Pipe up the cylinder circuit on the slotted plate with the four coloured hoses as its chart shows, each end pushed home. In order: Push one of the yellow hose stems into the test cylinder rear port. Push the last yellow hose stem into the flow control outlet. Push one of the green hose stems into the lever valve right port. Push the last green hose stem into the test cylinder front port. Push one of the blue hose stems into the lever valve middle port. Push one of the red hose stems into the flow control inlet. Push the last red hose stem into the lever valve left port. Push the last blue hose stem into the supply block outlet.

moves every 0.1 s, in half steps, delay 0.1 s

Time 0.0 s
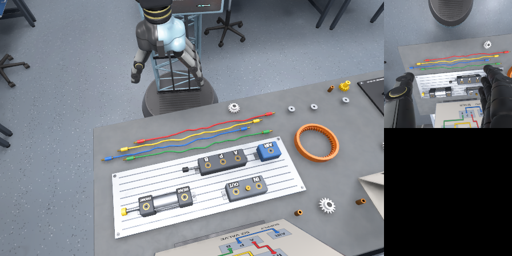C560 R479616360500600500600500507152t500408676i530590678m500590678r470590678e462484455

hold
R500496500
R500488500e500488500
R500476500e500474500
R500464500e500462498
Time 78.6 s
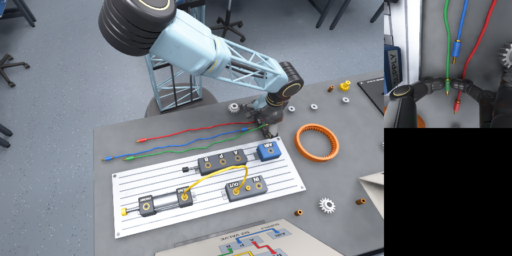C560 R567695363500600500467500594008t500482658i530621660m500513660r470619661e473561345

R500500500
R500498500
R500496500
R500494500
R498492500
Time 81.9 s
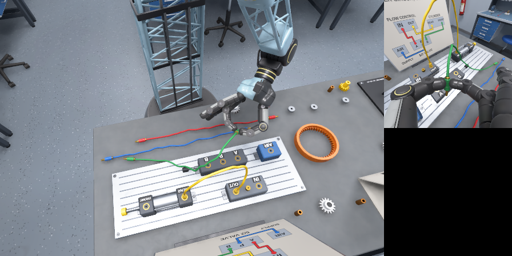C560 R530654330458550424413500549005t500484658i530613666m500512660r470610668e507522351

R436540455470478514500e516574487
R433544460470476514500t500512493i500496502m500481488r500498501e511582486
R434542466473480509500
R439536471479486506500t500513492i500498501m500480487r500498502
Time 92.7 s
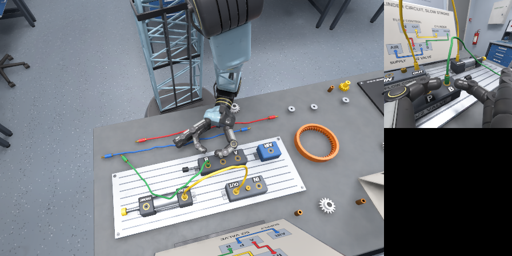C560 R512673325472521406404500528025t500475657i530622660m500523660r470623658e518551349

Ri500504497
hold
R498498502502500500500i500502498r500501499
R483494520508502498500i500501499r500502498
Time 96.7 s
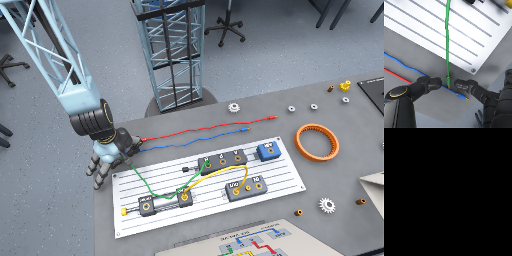C560 R435686326502600501423502436024t500476658i530625657m500523660r470623659e426510368

R496510503
R498510502
R498510500
R496510501
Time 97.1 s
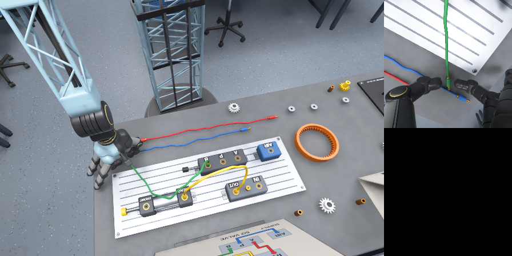C560 R435689326502600501422503437024t500476658i530625657m500523660r470623659e426512367

R496510503
R498512502
R500512500
R500512500
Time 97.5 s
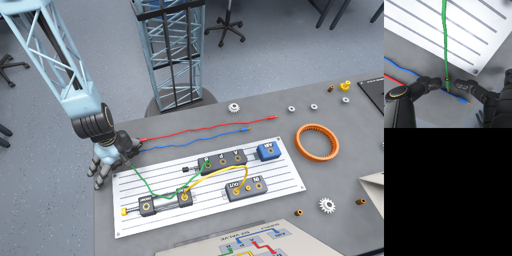C560 R434691326502600501422502437024t500476658i530625657m500523660r470623659e426514366

R500510502
R498510502
R496508503
R495508505
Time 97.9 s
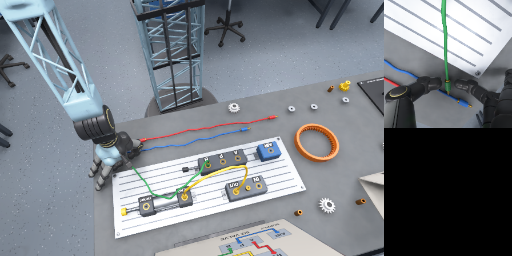C560 R434693326502600501422503437024t500476658i530625657m500523660r470623659e426516365

R495508505
R495510505
R495510505
R495510505r500502498
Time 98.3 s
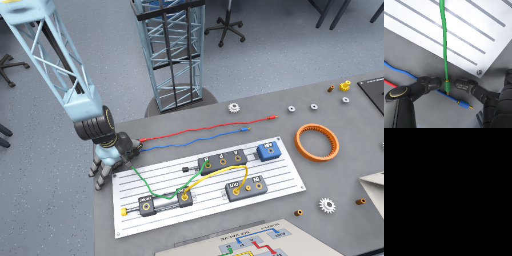C560 R433695327502600501422502437024t500476658i530625657m500523660r470623659e426517365

R502500500r500502498
R502498500m500500501
Rr500503497
hold
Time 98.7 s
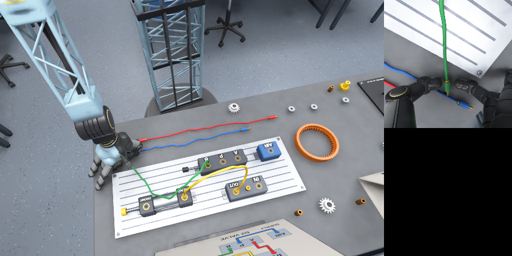C560 R433695327502600501422502437024t500476658i530625657m500523660r470623659e426517365

hold
Rr500504496
Rt500502500m500498500r500503497
Rt500505500m500495500r500502498
Rm500495500
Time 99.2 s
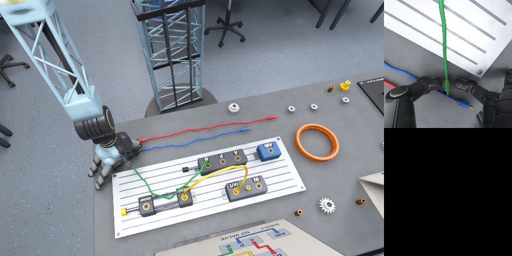C560 R433695327502600501422502437022t500476658i530625657m500521660r470623658e426517365

Rt500504500m500495500
Rt500504500m500495500
Rm500495500
Rt500500499m500498500
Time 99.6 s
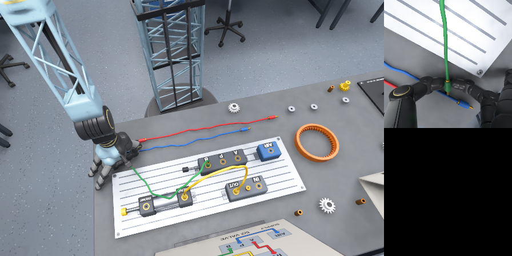C560 R433695327502600501422502437011t500481659i530625657m500515660r470623659e426517365

Rt500505496i500497503m500489494r500500499
Rt500513491i500493506m500479486r500497503
Rt500518488m500472480r500493506
Ri500492506m500474482r500491507
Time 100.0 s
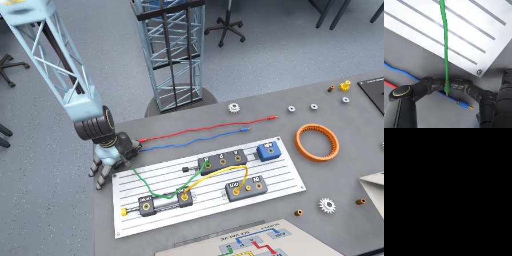C560 R433695327502600501422502437007t500482657i530621660m500512658r470621660e426517365

Rt500518490i500492506m500473483r500490508
Rt500518490i500492506r500491507
Ri500492506
Ri500492506m500473482r500491507
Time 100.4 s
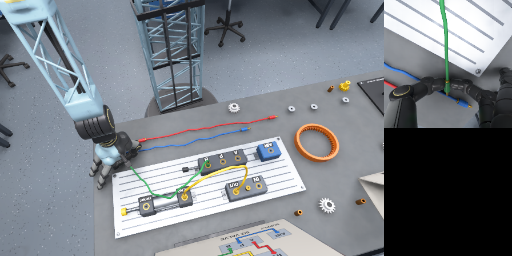C560 R432695327501600500422501437006t500483657i530617664m500512659r470617664e428516364

R504500501504502497500
R509482494501504496500i500492505r500492506
R512462488497506493500i500492505
R509450484489512488500i500492505
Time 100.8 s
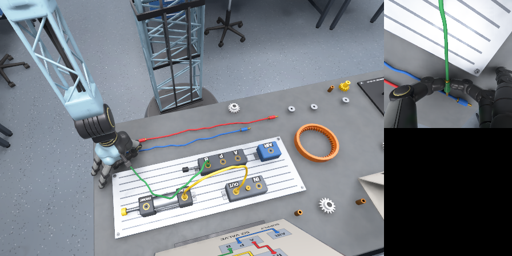C560 R434691326502600499421501439006t500483657i530608669m500512659r470610669e427513366

R507452484482520483500i500492505
R507458482478524482500i500492505
R509464484477524484500
R513466481475522487500
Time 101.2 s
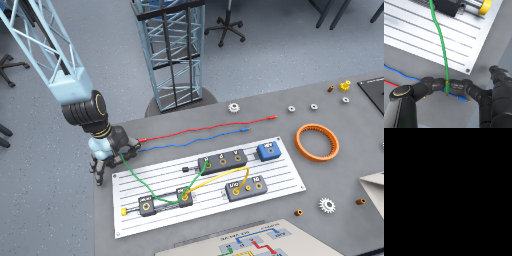C560 R435682322511598485413502450006t500483657i530601674m500512659r470608670e420507373

R513468481473522487500
R512470479473524487500
R514472477473524489500
R517476474472522491500
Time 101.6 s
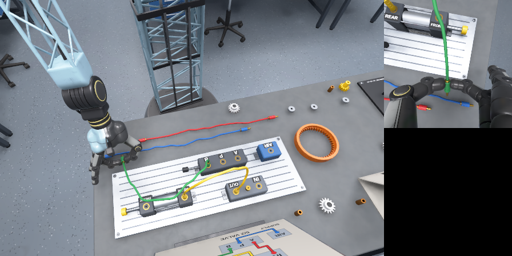C560 R438676317515593465406502466006t500483657i530599675m500512659r470608670e417502377

R517478474472522491500e518496490
R517480472472524493500e521502484
R519480470470522494500e522508479
R519484470471522496500e526516475
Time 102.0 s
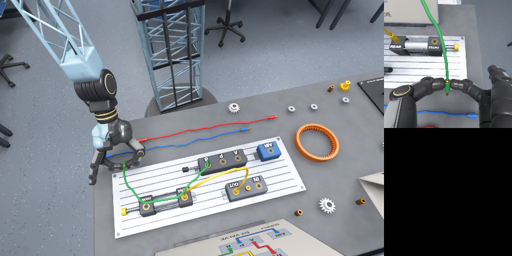C560 R442670310511581442401502483006t500483657i530599675m500512659r470608670e422502374

R521486470471524497500e525522473
R521488470471524499500e525530471
R523490469471522499500e526536468
R522490467470522502500e530546464
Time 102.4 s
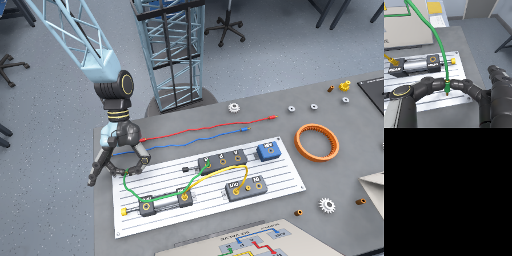C560 R446667303501567426400502500006t500483657i530599675m500512659r470608670e427507369

R524494467470524504500e529552462
R524496467470524504500e529558462
R526498464470524504500
R526500464471524506500
